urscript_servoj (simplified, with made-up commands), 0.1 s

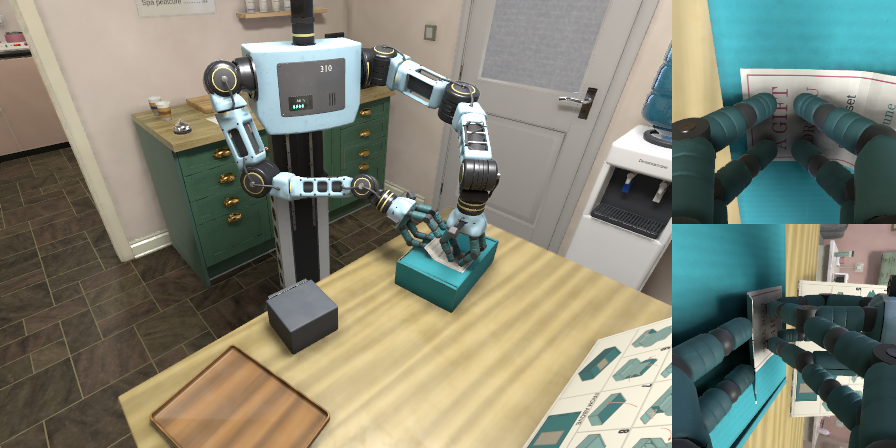R joints 15 -6 -52 84 -21 -34 35, 516 173 119, 76 53 -37, 33 17 93, 32, tips 18 -27 131, 19 21 131, -19 21 131, -19 -29 130. L joints 76 29 -91 62 82 -77 60, 581 206 90, 0 0 -100, -89 -45 0, 10, tips 18 14 131, 19 -12 131, -19 -12 131, -19 13 131. Torso joints 814. Base. Camera 1131 -349 663, -77 32 -55, 38 92 -1
right: servoj([0.2687, -0.1045, -0.9014, 1.4635, -0.3696, -0.5987, 0.6104])
right: rq_move(183)
right: set_thumb([0.018, -0.027, 0.131])
right: set_index([0.019, 0.021, 0.131])
right: set_middle([-0.019, 0.021, 0.131])
right: set_ring([-0.019, -0.029, 0.130])
left: servoj([1.3228, 0.5074, -1.5804, 1.0738, 1.4369, -1.3483, 1.0527])
left: rq_move(233)
left: set_thumb([0.018, 0.014, 0.131])
left: set_index([0.019, -0.012, 0.131])
left: set_middle([-0.019, -0.012, 0.131])
left: set_ring([-0.019, 0.013, 0.131])
set_torso([0.814])
set_base([0.000, 0.000, 0.0000])

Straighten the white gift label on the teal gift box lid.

right: servoj([0.2700, -0.1048, -0.9016, 1.4652, -0.3674, -0.6025, 0.6088])
right: rq_move(212)
right: set_thumb([0.018, -0.020, 0.130])
right: set_index([0.019, 0.015, 0.129])
right: set_middle([-0.019, 0.015, 0.129])
right: set_ring([-0.019, -0.016, 0.129])
left: servoj([1.3110, 0.5007, -1.5861, 1.0664, 1.4353, -1.3405, 1.0501])
left: rq_move(203)
left: set_thumb([0.018, 0.023, 0.133])
left: set_index([0.019, -0.016, 0.132])
left: set_middle([-0.019, -0.016, 0.132])
left: set_ring([-0.019, 0.024, 0.133])
set_base([0.000, 0.000, 0.0001])
